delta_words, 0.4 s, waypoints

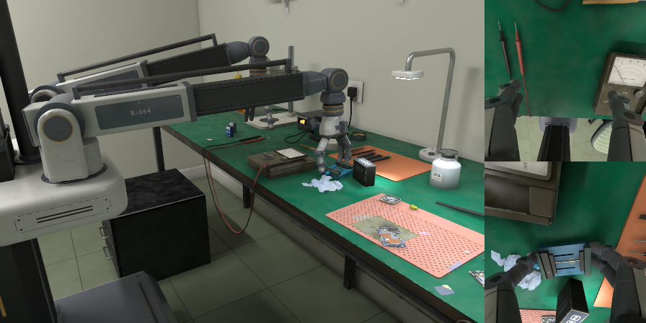R 252 385 1008, 4 100 -6, 78 1 62, 76, tips 0 -49 145, 12 43 146, -12 44 147. L 47 299 1222, 0 100 0, 48 0 -88, 126, tips 0 75 145, 12 -74 147, -12 -74 147. Camera 409, -1 34 94, 100 4 0

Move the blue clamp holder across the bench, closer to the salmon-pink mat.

R left 20 up 40 near 20 tipaway 0 close 15t500530495i500476496m500474496 L left 1 up 1 near 1 tipaway 0
